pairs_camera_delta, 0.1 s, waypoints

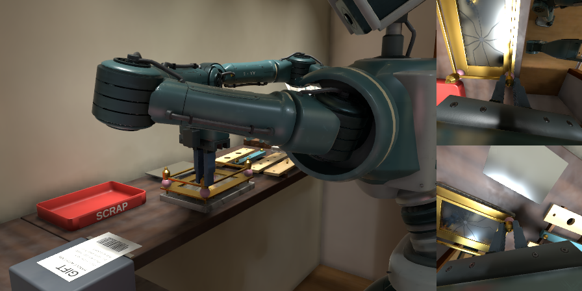R -18 24 1069, 1 97 23, -1 -23 97, 17. L -29 71 867, 1 97 23, 69 16 -71, 17. Base. Camera 1191, -2 -97 -23

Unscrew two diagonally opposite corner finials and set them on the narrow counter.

R: position x=+2 y=+1 z=+1 rotation rx=+0.3 ry=-2.3 rz=-1.0 grip=-8 | L: position x=+0 y=+0 z=+0 rotation rx=+0.5 ry=-2.6 rz=-0.7 grip=-8 | base forward=+0 left=+0 turn_left=+0.0
